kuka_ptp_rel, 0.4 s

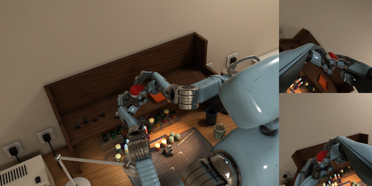R joints 79 18 -54 120 12 -107 129, 495 153 534, 36 71 -60, 92 -38 11, 56, tips 14 52 129, 26 124 128, 7 124 128, -10 64 58, -22 63 51. L joints 8 13 15 140 39 -59 81, 493 164 498, 39 -92 0, -92 -39 1, 57, tips 18 -51 129, 24 -125 128, 6 -124 128, -11 -118 122, -28 -120 106. Torso joints 502. Camera -303 479 1234, 71 -29 -64, -45 -89 -10

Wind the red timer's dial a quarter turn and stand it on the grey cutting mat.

R: PTP_REL {A1 -0.60, A2 -1.90, A3 -2.68, A4 -3.50, A5 -3.11, A6 -1.16, A7 2.45}
R: GRIP(41.1)
R: SET_thumb({thumb_x 1.3, thumb_y -0.3, thumb_z 0.6})
L: PTP_REL {A1 -2.35, A2 -1.04, A3 -5.86, A4 -1.05, A5 -11.61, A6 5.56, A7 4.53}
L: GRIP(42.5)
